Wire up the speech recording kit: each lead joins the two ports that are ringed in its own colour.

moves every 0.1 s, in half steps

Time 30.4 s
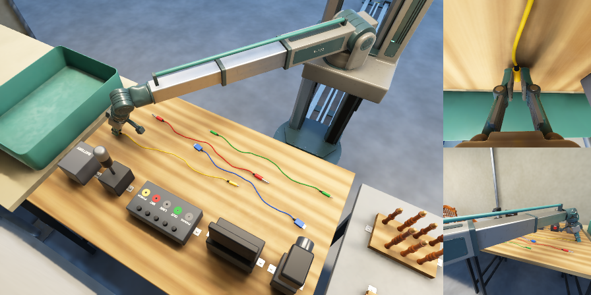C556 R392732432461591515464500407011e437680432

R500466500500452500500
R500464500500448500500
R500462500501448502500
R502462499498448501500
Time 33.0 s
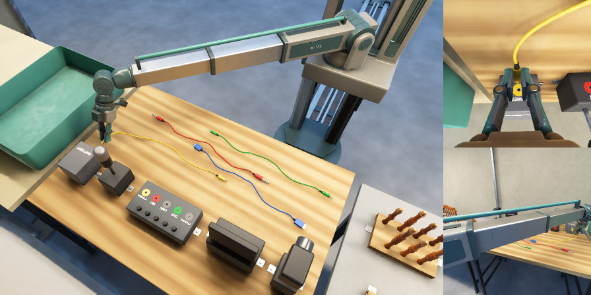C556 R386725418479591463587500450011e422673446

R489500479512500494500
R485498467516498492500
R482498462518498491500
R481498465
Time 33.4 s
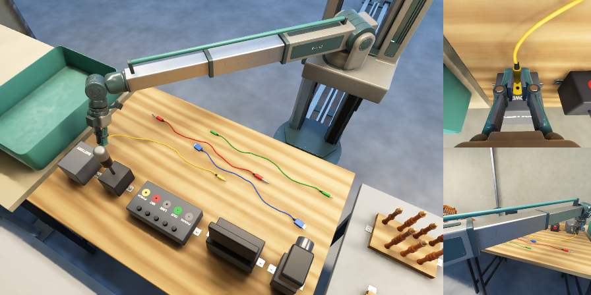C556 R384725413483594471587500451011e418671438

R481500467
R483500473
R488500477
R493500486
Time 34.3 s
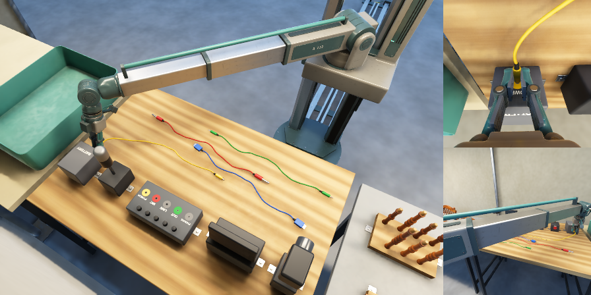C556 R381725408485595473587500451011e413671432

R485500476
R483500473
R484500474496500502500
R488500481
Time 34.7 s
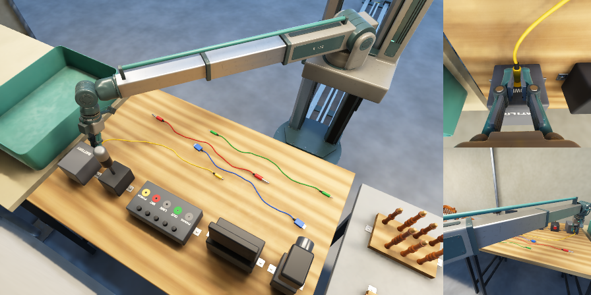C556 R380725407486596474587500451011e412671430

R496500493
R501500502
R502500504
hold
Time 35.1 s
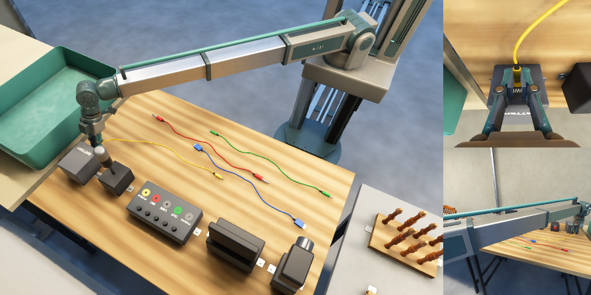C556 R380725407485595473587500451011e412671431

R503500501
hold
hold
R503500501500500500517
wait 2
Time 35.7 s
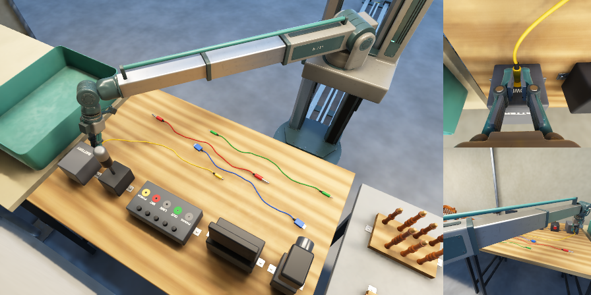C556 R380725407484595473587500451011e413671431

hold
hold
hold
R504492503
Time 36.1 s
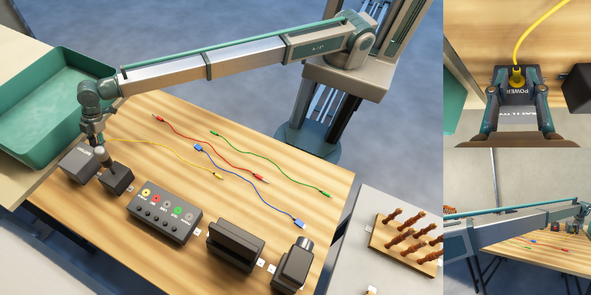C556 R381725407484595473587500451028e413671431

R507478505
R528458506499496498500
R556438504497488499500
R589432497497476499500
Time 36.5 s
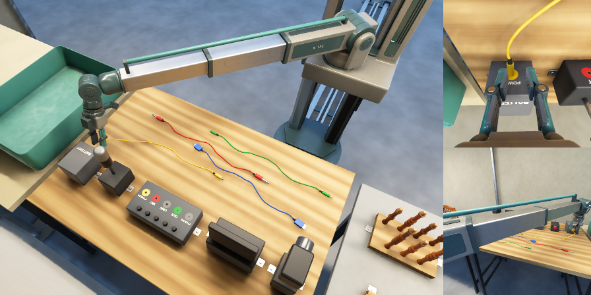C556 R386718408486595472589500454028e416666432

R615438487497464499500
R631450479497456499500
R639462472496454500500
R641472467496452500500
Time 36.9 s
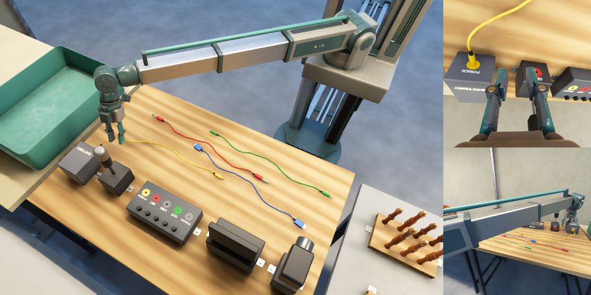C556 R407710405493594467597499476028e432658432

R642480464495452498500
R642484464496450497500
R643490463496450497500
R644494461496450497500
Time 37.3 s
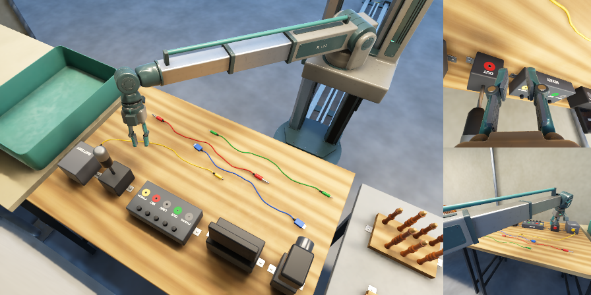C556 R430707399503594465600498504028e449656429

R642500462495450498500
R642504460495450498500
R642508462495452498500
R642512460496452497500
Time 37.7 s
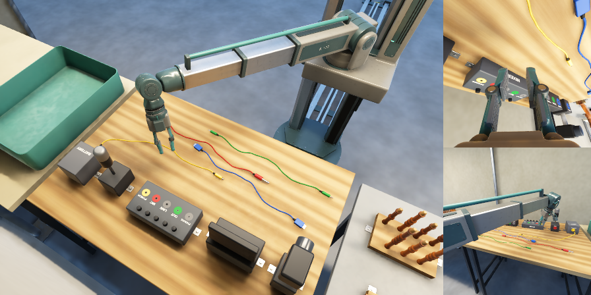C556 R454708392513592464595498531028e466657425

R642516460496452497500
R639522459497450499500
R639526459496450500500
R634534459495450498500
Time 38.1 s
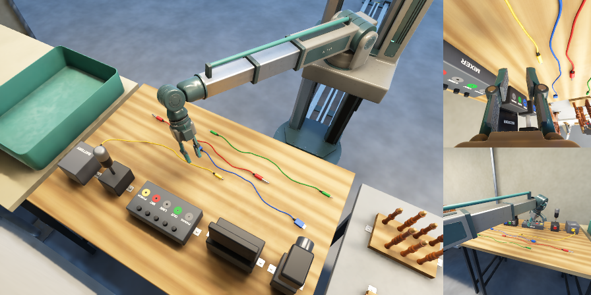C556 R477711386523592468583499556028e482660418

R627544463495452498500
R604550470496454497500
R575550479497458499500
R544540488497466499500
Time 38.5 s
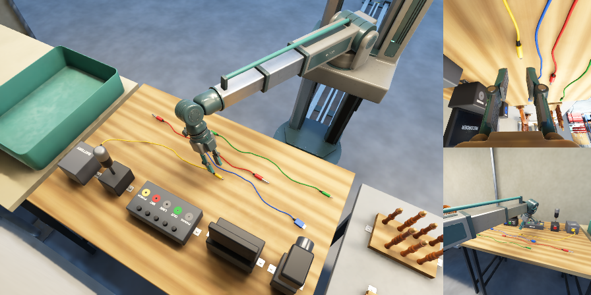C556 R493719381531591473565500576028e495667411

R521528493497478499500
R508516498499488498500
hold
hold
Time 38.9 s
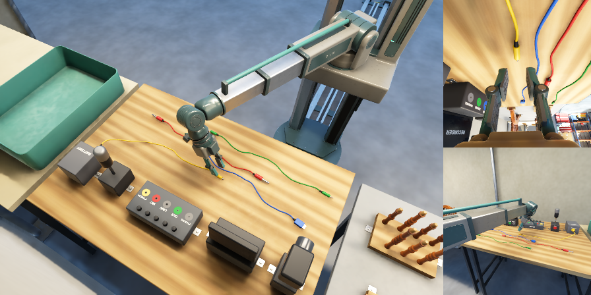C556 R495722380534591475559500580028e496670409

hold
R498514501
R498530501
R498544501500498500500
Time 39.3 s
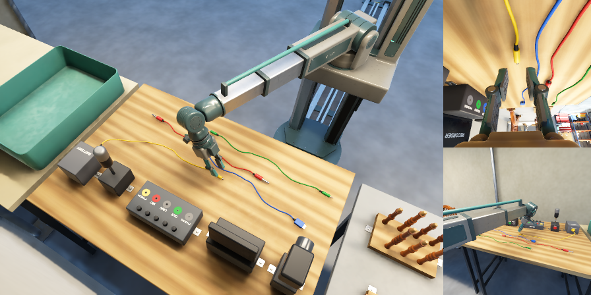C556 R495724380534591475559500580028e495672409

R497550499
R498548501
R500540500
R500528500
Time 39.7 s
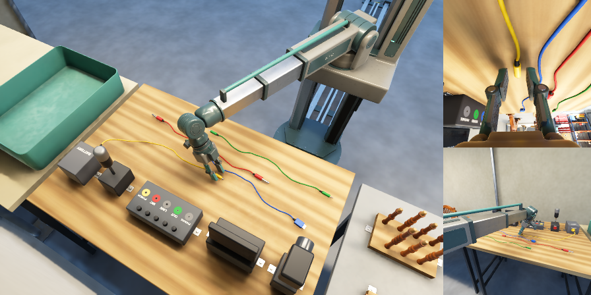C556 R494732381535591475559500581028e495679409

hold
hold
R500500500500500500472
hold
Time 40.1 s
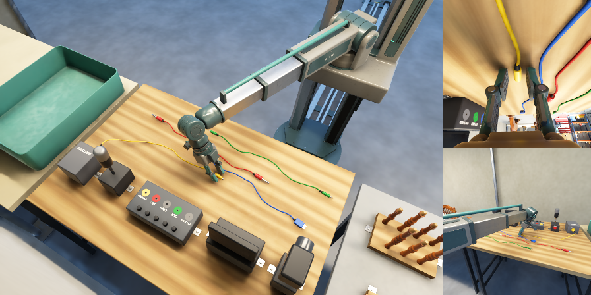C556 R494733380534591475559500581028e495680409

hold
hold
hold
hold
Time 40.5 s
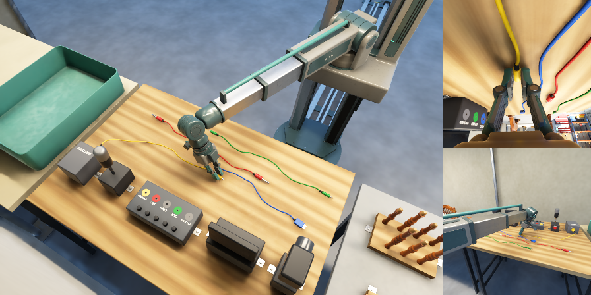C556 R494733380534591475559500581011e495680409

hold
hold
R500498500501500502500
R498492501502496508500
R497482499502494517500
